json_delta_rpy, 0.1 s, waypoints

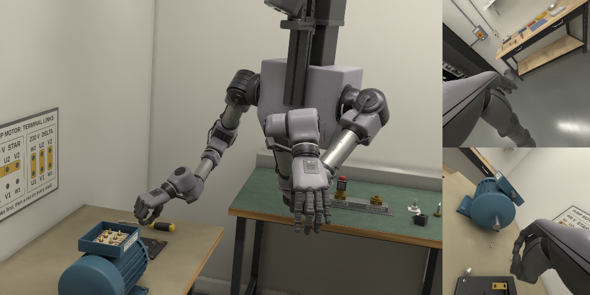R 312 -422 121, 33 -24 -91, 93 -11 36, 0, tips 16 40 108, 21 50 109, 5 44 72, -11 40 65, -27 37 59. L 565 263 422, 0 0 -100, -80 -61 0, 96, tips 15 12 123, 26 -105 124, 5 -106 125, -16 -106 122, -40 -102 103. Base. Camera 1650 746 883, -81 -53 -26, -56 83 7

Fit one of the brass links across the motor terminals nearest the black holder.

{"right": {"position": {"x": -7.6, "y": -2.3, "z": 0.2}, "rotation": {"roll": 0.5, "pitch": 0.2, "yaw": -0.3}, "thumb": {"thumb_x": -0.1, "thumb_y": -7.1, "thumb_z": 0.0}, "index": {"index_x": 1.0, "index_y": 8.7, "index_z": 0.0}, "middle": {"middle_x": 0.0, "middle_y": 0.0, "middle_z": 1.1}, "ring": {"ring_x": 0.0, "ring_y": 0.0, "ring_z": 0.1}, "little": {"little_x": 0.0, "little_y": 0.0, "little_z": 0.3}}, "left": {"position": {"x": -0.1, "y": 0.0, "z": 0.0}}, "base": {"forward": -0.5, "left": -0.3, "turn_left": 0.0}}
